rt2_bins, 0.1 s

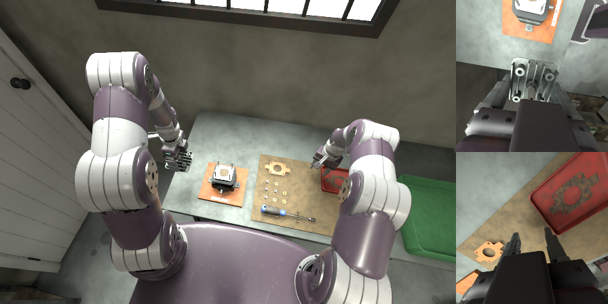R 541 -288 889, 0 0 -100, -46 -89 0, 50. L 391 287 1024, -1 0 -100, -100 0 1, 80. Base. Camera 13 15 1720, 54 11 -84, 21 -98 0

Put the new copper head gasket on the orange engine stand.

0 129 141 128 128 128 167 119 128 128 128 128 128 128 65 128 128 128
